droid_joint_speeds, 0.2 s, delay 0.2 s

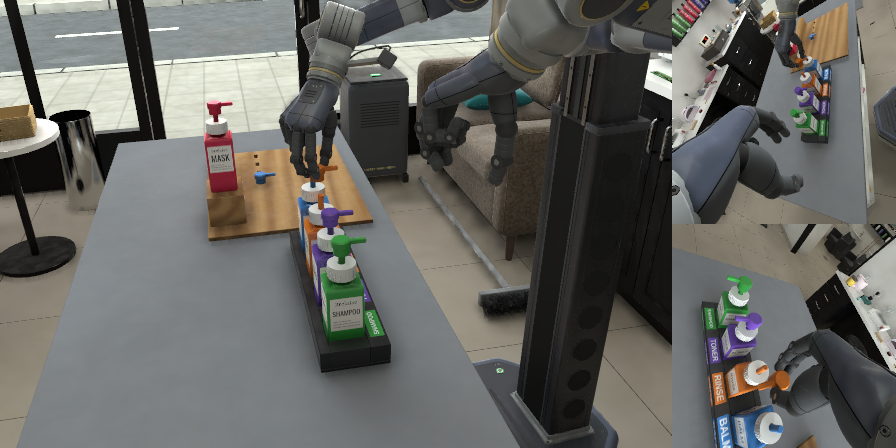R joints 15 69 -77 97 50 -74 33, 467 74 214, 0 0 -100, 72 69 0, 21, tips 15 27 124, 24 63 125, 7 64 125, -10 43 56, -22 42 51. L joints 92 97 -75 78 129 -93 -67, 381 446 352, 0 0 -100, -49 87 0, 54, tips 16 -12 125, 24 -82 126, 6 -81 125, -10 -40 66, -22 -39 60. Torso joints 648. Base. Camera 683 1043 627, -22 -86 -46, -96 26 -3

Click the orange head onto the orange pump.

[-0.01, 0.00, 0.00, -0.01, -0.01, 0.00, 0.00, 0.93, 0.000, 0.000, 0.000, 0.000, 0.000, 0.000, 0.000, 0.000, 0.000, 0.000, 0.000, 0.000, 0.000, 0.000, 0.000, 0.00, 0.00, 0.00, 0.00, 0.00, 0.00, 0.00, 0.44, 0.000, 0.000, 0.000, 0.000, 0.000, 0.000, 0.000, 0.000, 0.000, 0.000, 0.000, 0.000, 0.000, 0.000, 0.000, 0.000, 0.000, 0.000, 0.00]
